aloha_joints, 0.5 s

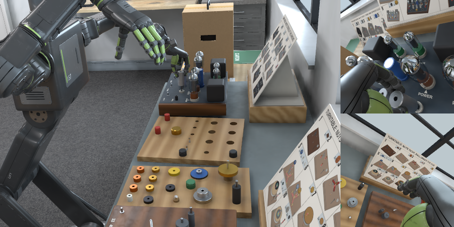R joints 131 65 -85 105 -93 104 -129, 422 -337 453, 0 0 -100, 97 -26 0, 96, tips 15 -12 123, 21 106 124, 4 106 125, -13 107 122, -28 104 102. L joints 97 78 -104 127 50 -86 96, 416 380 149, 0 -1 -100, -73 -69 0, 19, tips 15 -29 124, 24 -63 125, 7 -64 125, -10 -43 56, -22 -42 51. Torso joints 437. Base. Camera 650 -1253 735, -16 89 -42, 99 14 -7
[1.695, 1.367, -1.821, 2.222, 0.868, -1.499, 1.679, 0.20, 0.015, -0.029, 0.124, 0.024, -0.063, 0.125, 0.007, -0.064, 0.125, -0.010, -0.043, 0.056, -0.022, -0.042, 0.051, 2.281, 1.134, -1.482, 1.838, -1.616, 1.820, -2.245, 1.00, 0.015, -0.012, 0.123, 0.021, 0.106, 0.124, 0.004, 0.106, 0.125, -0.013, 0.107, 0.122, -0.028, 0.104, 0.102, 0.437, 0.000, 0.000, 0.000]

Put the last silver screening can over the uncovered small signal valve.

[1.631, 1.357, -1.849, 2.210, 0.800, -1.451, 1.725, 0.04, 0.017, -0.055, 0.114, 0.022, -0.051, 0.121, 0.006, -0.051, 0.120, -0.011, -0.042, 0.056, -0.021, -0.041, 0.051, 2.281, 1.134, -1.482, 1.838, -1.616, 1.820, -2.245, 1.00, 0.015, -0.012, 0.123, 0.021, 0.106, 0.124, 0.004, 0.106, 0.125, -0.013, 0.107, 0.122, -0.028, 0.104, 0.102, 0.437, 0.000, 0.000, 0.000]
